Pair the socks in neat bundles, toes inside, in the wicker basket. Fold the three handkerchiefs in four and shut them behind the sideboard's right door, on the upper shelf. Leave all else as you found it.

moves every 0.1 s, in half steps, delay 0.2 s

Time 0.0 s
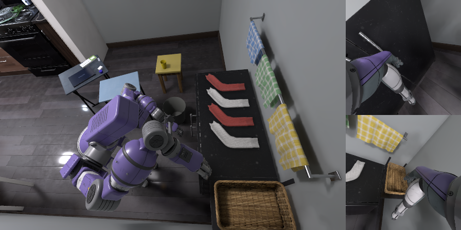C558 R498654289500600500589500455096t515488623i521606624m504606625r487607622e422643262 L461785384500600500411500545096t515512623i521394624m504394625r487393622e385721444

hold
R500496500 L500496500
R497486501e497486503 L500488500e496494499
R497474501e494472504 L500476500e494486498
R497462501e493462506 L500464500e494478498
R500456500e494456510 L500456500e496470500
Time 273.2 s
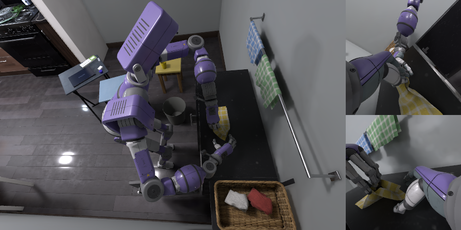C558 R540730344503552585596476511076t515502625i521592625m504592625r488592622e450691274 L528716356519597485504515599000t513461625i525451625m504450625r487453622e511655459

R501502524
R502502522
R502500522
R502500522
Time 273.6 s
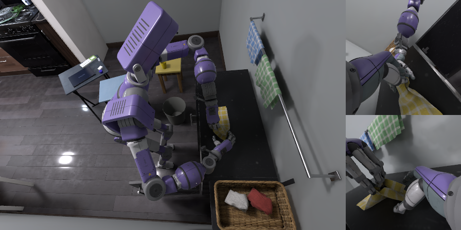C558 R540730350503552585596476511076t515502625i521592625m504592625r488592622e452692275 L528716356519597485504515599000t513461625i525451625m504450625r487453622e511655459

R501500520
R501500515
hold
R501500503
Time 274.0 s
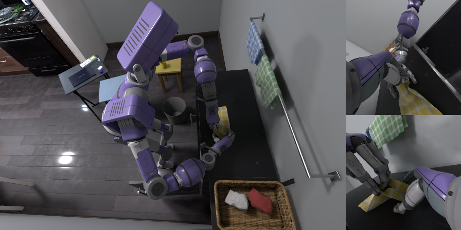C558 R541730353503552585596476511076t515502625i521592625m504592625r488592622e453693276 L528716356519597485504515599000t513461625i525451625m504450625r487453622e511655459

hold
hold
R510496502i500498500m500498500r500499500
R518494503t500506500i500493500m500493500r500493500
R520494504499498497500t500510500i500488500m500488500r500488500
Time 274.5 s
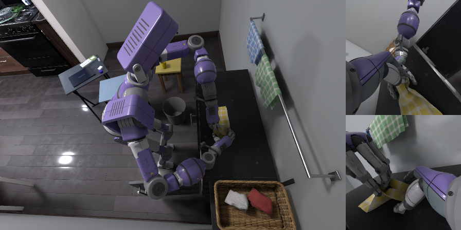C558 R541730354503552585596476511075t515502625i521592625m504592625r488592622e454693276 L528716356519597485504515599000t513461625i525451625m504450625r487453622e511655459

R516492504496496494500t500510500i500488500m500488500r500488500
R512492502495496492500t500510500i500488500m500488500r500488500
R510494502495494492500t500509500i500488500m500488500r500488500
R508496501495492492500t500509500i500495500m500493500r500493500
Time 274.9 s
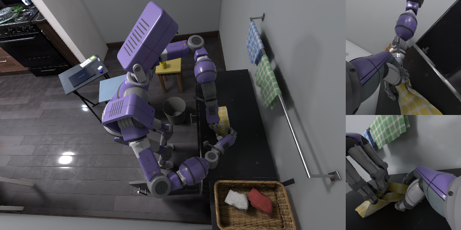C558 R545728355503554584595472515046t515514625i521575626m504575625r488576622e457693278 L528716356519597485504515599000t513461625i525451625m504450625r487453622e511655459

R506494500494492489500t500510500i500495500m500495500r500495500
R506496500494494489500t500504499i500495499r500493500
R506496502495494492500t501516496i499486497m500493498r500492500
R504496501495492492500t500501500i499500500m500499500r500499500
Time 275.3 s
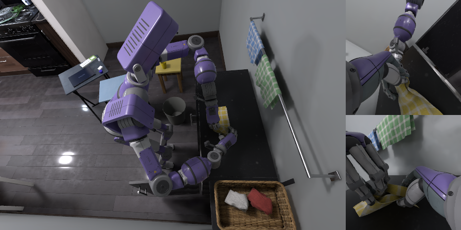C558 R547728355503557582592466520030t515524625i521568625m504569625r488568622e459694279 L528716356519597485504515599000t513461625i525451625m504450625r487453622e511655459

R504496500495492490500t501512497i500496499m500497499r500498500
R503498499494492489500t500496502i501506502m500502501r500504500
R502498501493494491500t500496501
R502496501495494492500i500504501
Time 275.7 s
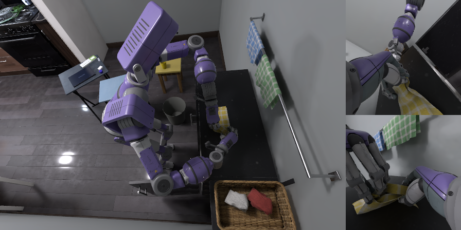C558 R547727355502561579587460528020t515531624i521565625m504566625r488566622e460695280 L528716356519597485504515599000t513461625i525451625m504450625r487453622e511655459

R502498501495492492500
R502500501495494492500
R500500500496496494500
hold
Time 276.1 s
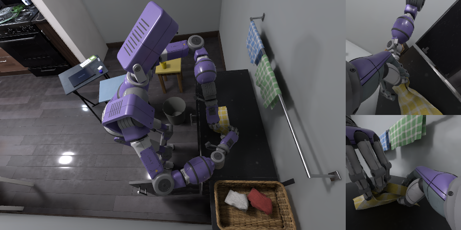C558 R548727355503563577584456533026t515527624i521567626m504567625r488568622e461695281 L528716356519597485504515599000t513461625i525451625m504450625r487453622e511655459

R500500500
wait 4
Rt500502500i500497500m500497500r500497500
Rt500505500i500494500m500495500r500494500
Rm500495500
Rt500504500i500494500m500495500r500494500
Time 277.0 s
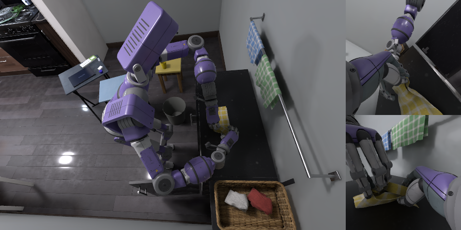C558 R548727355503564577583455534021t515528624i521564626m504564625r488565622e461695281 L528716356519597485504515599000t513461625i525451625m504450625r487453622e511655459

Rt500503500i500494500m500495500r500494500
Rt500504500i500494500m500495500r500494500
Rt500504500i500494500m500495500r500494500
Rt500504500i500494500m500495500r500494500
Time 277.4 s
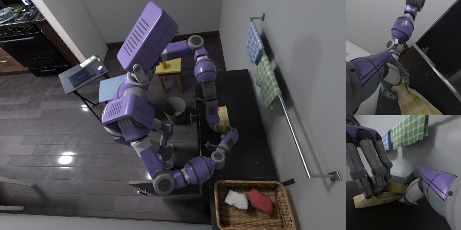C558 R548727355503564577583456534009t515533624i521557626m504558626r488557622e461695281 L528716356519597485504515599000t513461625i525451625m504450625r487453622e511655459

Rt500504500i500493499m500494500r500494500
Rt499504500i500493498m500494500r500494499
Rt499505500m500494500r500495499
Rt500506500
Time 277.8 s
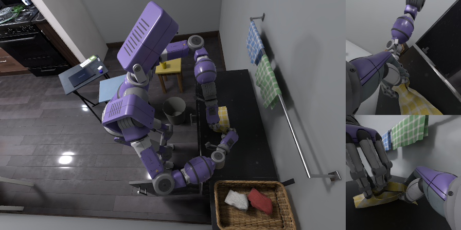C558 R548727355503564577583456534000t515537625i521551626m504552626r487551622e461695281 L528716356519597485504515599000t513461625i525451625m504450625r487453622e511655459

Rt501507498m500497498
Rt502516495i499491497m501494497
Rt502524490i498486494m501492495
Rt503525490i498485494m501491496
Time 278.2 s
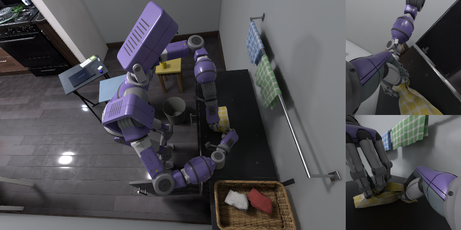C558 R548727355503564577583456534000t515537625i522551626m504550626r487547621e461695281 L528716356519597485504515599000t513461625i525451625m504450625r487453622e511655459

hold
hold
R501494503498496495500i494490495 L499500502
R502488505493490491500 L500500504501500498500
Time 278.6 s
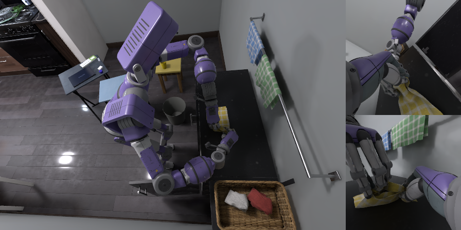C558 R548727355503564577583455534000t515539625i526546624m504549626r488547621e461695281 L528716356519597485504515599000t513461625i525451625m504450625r487453622e511655459

R503484510488486487500 L500498506
R502482511487484484500 L499498508
R502480511486482482500 L499498508498498499500
R505480510486480482500e523484500 L501498509499498497500
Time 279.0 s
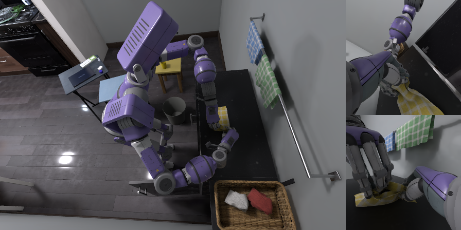C558 R548724356502568573576452543000t515539625i526547625m504549626r488547621e464694281 L528715357519597485504515599000t513461625i525451625m504450625r487453622e511655460

R502482511485480483500 L501498509
R503484510485482483500 L499498508
R502486511484480485500 L499498508
R502488511483478489500 L499498508501500498500
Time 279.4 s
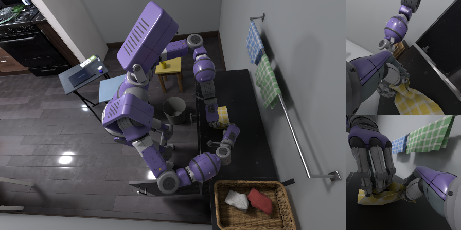C558 R548721358502576565562448559000t515540625i526547625m504550627r488547621e468691282 L528715359521597485503515599000t513461625i525451625m504450625r487453622e510655462

R502488511482478491500 L499498508
R502488511482480491500 L498498510
R502488511483480489500t503523490 L500498511
R502488511483478489500 L501500509499500497500
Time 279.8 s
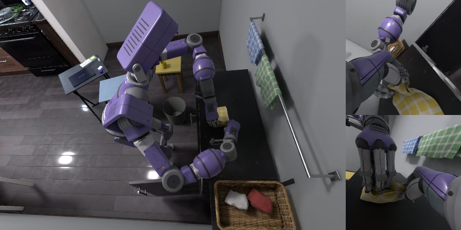C558 R549718360499583555546451574000t515540625i526547625m504550627r488547621e475688284 L528714361522596485504515599000t513461625i525451625m504450625r487453622e509655464

R502488511482478491500 L499498508
R502490511482480491500 L499498508
R501490513482478491500 L499498508
R499492513482478491500 L499500508
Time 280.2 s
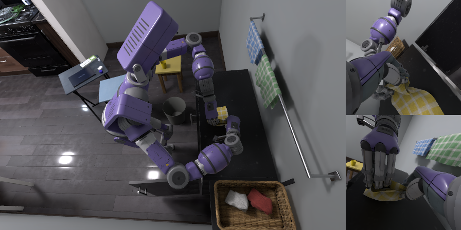C558 R549716362498590544530459586000t515540624i526547625m504550627r488547621e481685286 L528714363523596484504515599000t513461625i525451625m504450625r487453622e508655466

R500492511482478491500 L499498508501500498500
R500494511483480489500 L499498508
R498496510484482492500 L500498506
R499498508489486496500 L500500506
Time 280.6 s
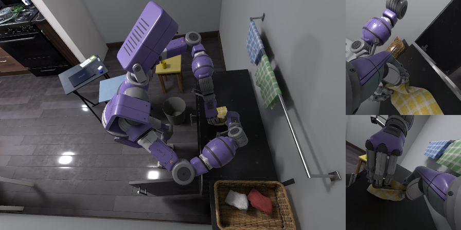C558 R549715365500595530510470595000t515540624i526547625m504550627r488547621e487681290 L528714365524596485504515599000t513461625i525451625m504450625r487453622e507654468

R501498503494494498500
hold
hold
hold
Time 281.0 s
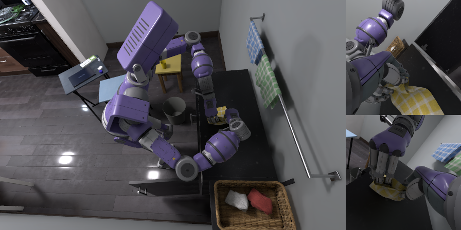C558 R549715366501597525504475597000t515541624i526547625m504550627r488547621e489680291 L528713366524596485504515599000t513461625i525451625m504450625r487453622e507654468

R503498508498500499500 L500500506
R504500517494500500500 L499500514497500501500
R506500524489500500500e522484515 L500500523
R506500528485500501500i493489495 L499500530497500503500
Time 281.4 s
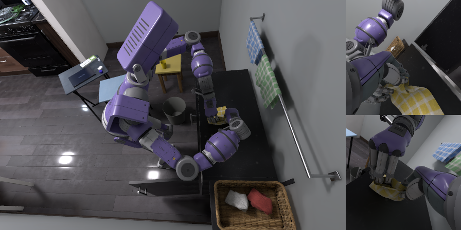C558 R549715367501597523504477597000t515541624i526547625m504550627r488547621e490680292 L528713367524596484504516599000t513461625i525451625m504450625r487453622e506654470

R507500531485500501500 L499500530497500503500
R507502531487500501500t503522491 L499502530497500503500e485490527
R506504530485500501500i499484494 L499502530497502503500
R506502528485500501500 L497500529497502503500
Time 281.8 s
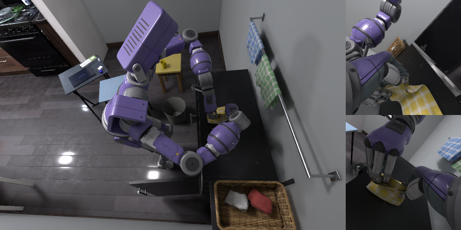C558 R550715373500599512504488599000t514540624i519551626m503550627r488547621e496676298 L528713374522596482503518598000t513460625i525451625m504450625r487453622e503653476

R504504529485500501500 L497502529495500502500
R504504527485500501500 L497504529495500502500
R502510529485500501500 L497510529495500502500
R502510529487500501500 L497514529495500502500
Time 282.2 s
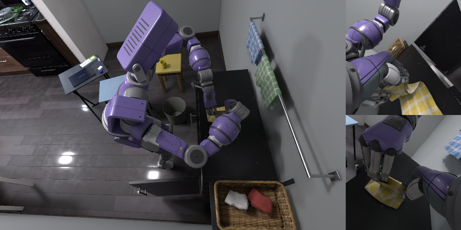C558 R551716379500600500504500600000t513539625i518551625m503550628r488547621e500674304 L527714380521595478504522598000t513460625i525451625m504450625r487453622e499653482

R502514529487500501500 L497518529495500502500
R503514527487500501500 L498518527494502504500
R501514526487500501500 L497520525494502504500
R501516526485500501500 L497522525494500504500
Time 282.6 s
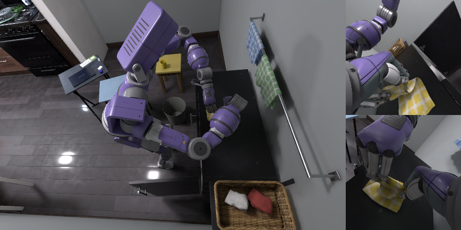C558 R551719385499599489504511599000t513539625i518551625m503550627r488547621e504673311 L527717386519594473504527596000t513460625i525451625m504450625r487453622e494656487

R501516524486500499500 L497522525494500504500
R503516525487500499500 L498522523494502504500
R502518522487500501500 L496524520493502506500
R502522522485500501500 L495526519493502506500
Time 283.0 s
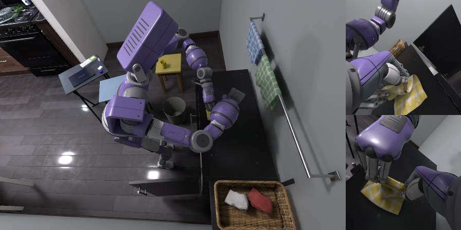C558 R550722390499598480504520598000t513539625i518551625m503550627r488547621e507672319 L527721391517594469503531595000t513460625i525451625m504450625r487453622e489661490

R501522520485500501500 L495528518496502505500
R502522518487500501500 L496528516499502504500
R501518513489500500500 L496524511
R501514509492498499500 L495518507
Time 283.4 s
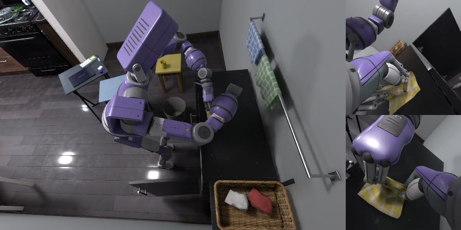C558 R550728394498595468504532595000t513539625i518551625m503550627r488547621e508672328 L527727395514593466503534594000t513460625i525451625m504450625r487453622e485666492

R500508504 L495512502
R502502501 L496506500
hold
hold
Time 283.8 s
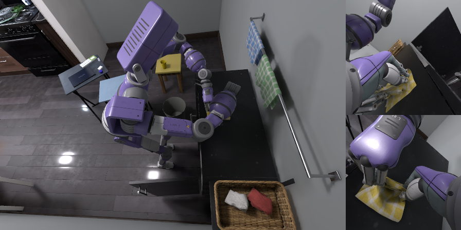C558 R550729395499594466503534594000t513539625i518551625m503550627r488547621e508672330 L526728395515593466503534594000t513460625i525451625m504450625r487453622e484668492

R503500499t504521491i502486494m501493495r500502501 Lt504479491i495511495m501505497r500498500
Rt503507497i503498499m500504498r499510501 Lt503493497i496501499m500495500r500491501
Rt502491499i502513501m500516500r499517501 Lt502510499i498486501m500487500r499484501
Rt501484500i501517500m501517499r500520501 Lt502516500i500482500m500487500r500482500
Rt500483501i500519500m501515499r501512499 Lt502517500i499480499m500484500r501488499
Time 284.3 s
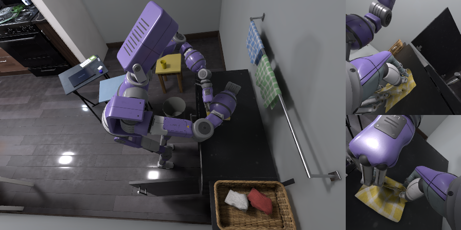C558 R550729395499594466503534594008t515536624i521558626m503560626r487560622e509672330 L526729395514593466504534594007t515464624i522442626m504441625r487440622e484668492

Rt500491501i500508499m500506499r501506499 Lt500509500i499492499m500491500r501493499
Rt500498500m500502500
hold
Lt500499500m500501500
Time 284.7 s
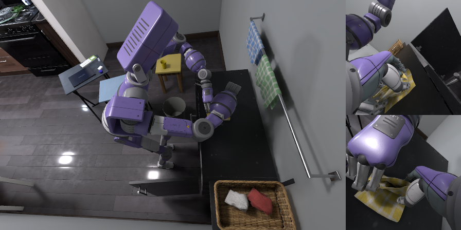C558 R550729395499594466503534594031t515524625i521570625m504569625r488569621e509672330 L526729395514593466504534594031t515476624i521430625m504430625r488431621e484668492

hold
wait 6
R500500504506500500500 L500500504506500502500e510484497
R501500509515500499500 L503502510514500503500
R501500513522502500500e495510481 L504502512520502504500
